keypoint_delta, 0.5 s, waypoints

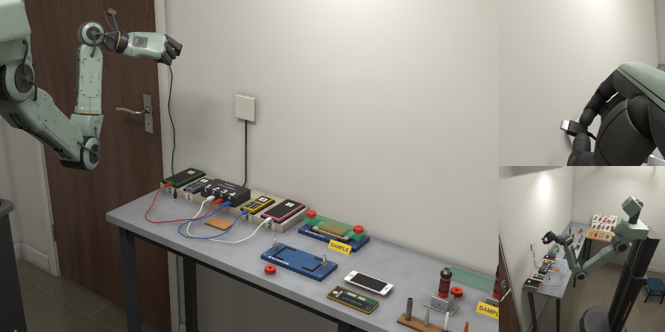R -240 424 1917, 44 57 69, 89 -21 -40, 4, tips 21 39 128, 24 70 131, 8 54 76, -14 52 67. Base. Camera 1728, 0 38 92, 100 0 0

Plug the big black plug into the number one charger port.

R459672419507499497498501500t500504498i501495497m500500500r500500500 B500500500
